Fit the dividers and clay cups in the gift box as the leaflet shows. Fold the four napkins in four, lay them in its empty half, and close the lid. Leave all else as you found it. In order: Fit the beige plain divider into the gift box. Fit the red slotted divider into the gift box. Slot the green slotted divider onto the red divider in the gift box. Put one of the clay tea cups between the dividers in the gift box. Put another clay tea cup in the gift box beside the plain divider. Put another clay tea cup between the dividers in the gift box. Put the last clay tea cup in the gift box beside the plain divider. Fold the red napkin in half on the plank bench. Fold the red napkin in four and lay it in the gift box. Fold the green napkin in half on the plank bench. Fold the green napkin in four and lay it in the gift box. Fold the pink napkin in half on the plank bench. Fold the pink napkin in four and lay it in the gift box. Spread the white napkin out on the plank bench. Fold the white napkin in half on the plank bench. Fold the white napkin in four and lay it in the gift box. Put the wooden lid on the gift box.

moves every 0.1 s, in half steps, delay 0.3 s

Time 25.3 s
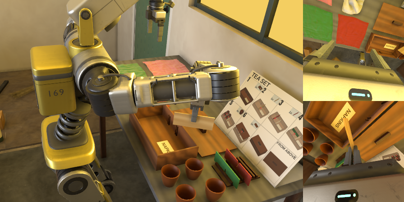C533 R553667475500600500513500599003e552588407 L513621573500600500537500407110e440562573

R447498524502470501500
R447500524500470500500
R450502523500472500500
R455506520500476500500
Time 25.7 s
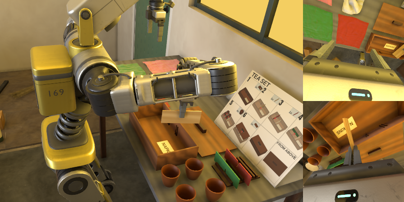C533 R541667480500600500489500599003e552588413 L512621573500600500537500407110e440561573

R463514519500482500500
R470522516499488502500
R478526510499494502500
R486524506
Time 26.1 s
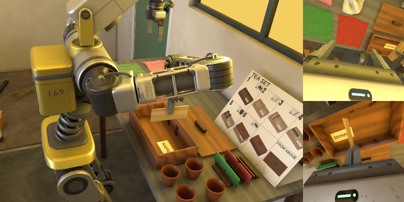C533 R530667485500600500469500595003e551589420 L512621573500600500537500407110e440561573

R490518505
R495512503
Re499496504
R500502500
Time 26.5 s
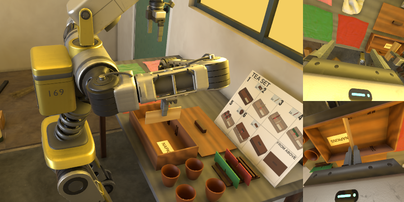C533 R524673488499600500463500593003e550592426 L513621573500600500537500407110e440561573

hold
hold
R500500500501500498500
R499502502
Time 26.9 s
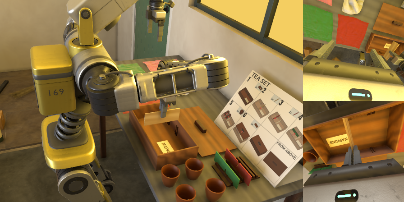C533 R524674488499600500463500593003e550592427 L513621573500600500537500407110e440561573

R499506502
R501510502
R502512501501500498500
R500516500
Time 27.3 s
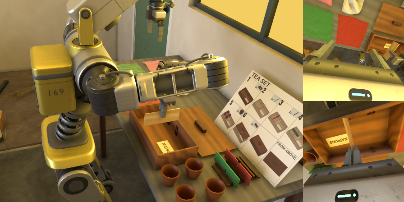C533 R524674488500600500463500593003e550592427 L512621573500600500537500407110e440561573

R498518499
R500518500
R502518501
R500520500
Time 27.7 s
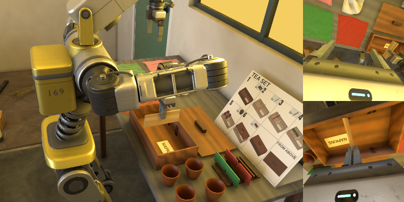C533 R524678489501600500463500593003e550594428 L512621573500600500537500407110e440561573

R500520500
R500518500
R500518500
R500518500
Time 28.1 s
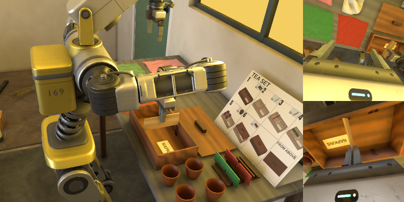C533 R524681489501600500463500593003e550596429 L513621573500600500537500407110e440561573

R500518500
R500518500
R500516500
R500514500
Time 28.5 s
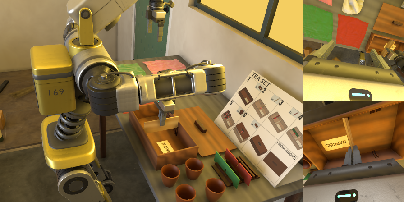C533 R524686489501600500463500593003e550599430 L513621573500600500537500407110e440561573

R500514500
R500514500
R500514500
R500514500
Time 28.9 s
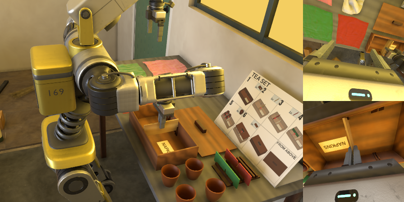C533 R524689489501600500463500593003e550601430 L513621573500600500537500407110e440561573

R500514500
R500512500
R500508500
R500504500
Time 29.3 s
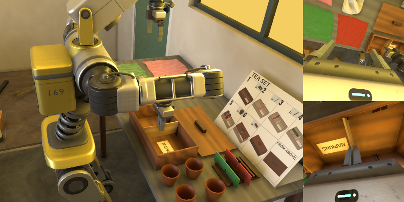C533 R524692489501600500463500593003e550603431 L513621573500600500537500407110e440561573

hold
hold
R500500500
R500502500
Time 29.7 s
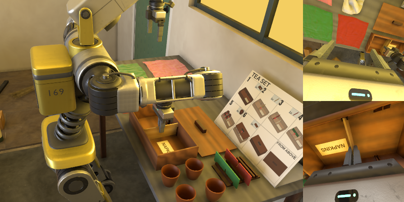C533 R524694489501600500463500593003e550604431 L513621573500600500537500407110e440561573

hold
R500504500500498500500
R500504500
R500504500
R500504500
R500504500
